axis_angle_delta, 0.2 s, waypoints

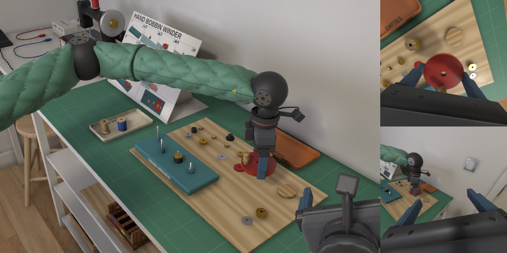R 627 -396 300, 89 42 -17, 45 -78 43, 110. L 808 -114 97, 1 0 -100, -74 -67 0, 88. Camera 129 -547 716, 59 60 -54, 71 -70 1

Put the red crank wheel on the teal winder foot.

right position: 0.0 0.0 0.0; rotation: -0.90 -0.38 -0.20 0.1
left position: -1.1 1.8 0.6; rotation: 0.02 0.02 1.00 16.2; gripper: 7.8
